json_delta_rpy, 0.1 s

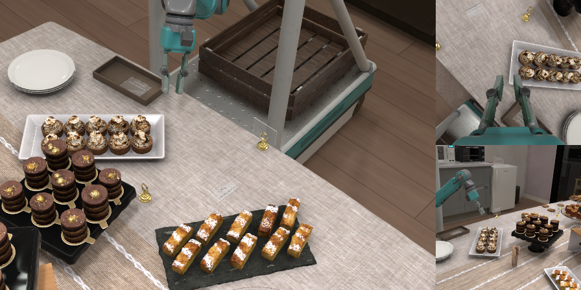R 819 277 867, 43 25 -87, 76 -62 20, 20. Camera 1683 1046 1828, -57 -42 -70, -63 78 5

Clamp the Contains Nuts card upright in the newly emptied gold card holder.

{"arm": {"position": {"x": 8.1, "y": 18.4, "z": -0.8}, "rotation": {"roll": 0.7, "pitch": 2.9, "yaw": -6.4}}}
